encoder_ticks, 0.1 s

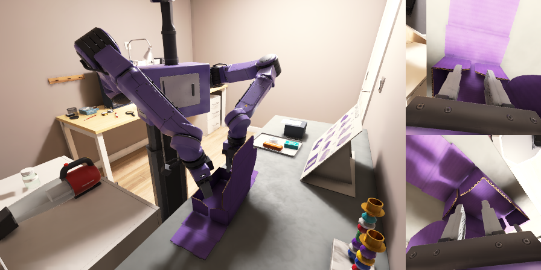R joints 129 21 24 99 -13 -43 -45, 507 -142 104, -2 28 -96, -97 22 8, 32. L joints 106 20 57 102 -60 -71 29, 448 47 71, 0 0 -100, 91 41 0, 43. Torso joints 811. Base. Camera 945 -444 535, -76 51 -41, 57 82 -2
3511,2283,2320,3178,1896,1555,1535,32,3254,2279,2696,3213,1364,1237,2378,43,811,0,0,2048

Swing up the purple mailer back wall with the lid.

3530,2261,2256,3149,1923,1549,1623,29,3241,2274,2691,3206,1356,1245,2376,45,811,0,0,2048
